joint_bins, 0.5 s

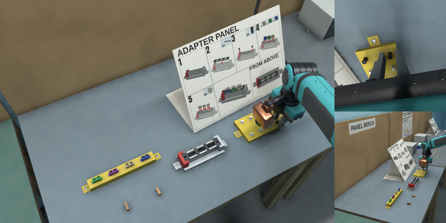R joints 19 -2 116 0 66 -116, 575 -176 29, 0 1 -100, -99 -12 0, 22. Camera 124 390 965, 54 -20 -82, -34 -94 0

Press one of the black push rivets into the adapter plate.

127 128 128 126 129 130 0
